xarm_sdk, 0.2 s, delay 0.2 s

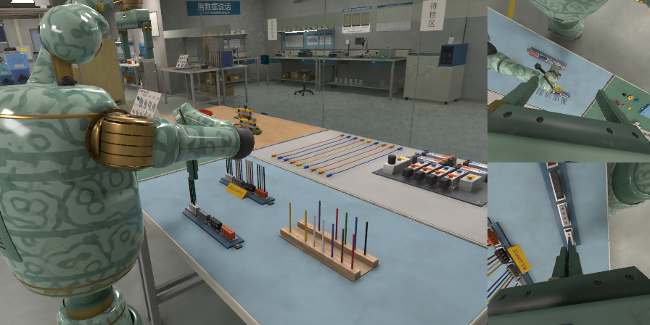R 434 33 958, 1 0 -100, -97 24 -1, 4. L 333 103 1369, 0 0 -100, 0 100 0, 110. Base. Camera -286 -863 1405, 69 63 -34, 66 -75 -6
right.set_servo_cartesian([433.7, 32.7, 958.4, -179.7, 0.1, -103.7])
right.set_gripper_position(28)
left.set_servo_cartesian([332.9, 103.2, 1368.6, -179.9, 0.1, -179.9])
left.set_gripper_position(850)
base.move(0.0, 0.0, 0.0)

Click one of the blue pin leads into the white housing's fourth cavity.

right.set_servo_cartesian([433.9, 32.3, 955.3, -179.6, 0.1, -103.6])
right.set_gripper_position(0)
left.set_servo_cartesian([332.8, 103.4, 1368.6, -179.8, 0.1, -179.9])
base.move(0.0, -0.2, 0.0)
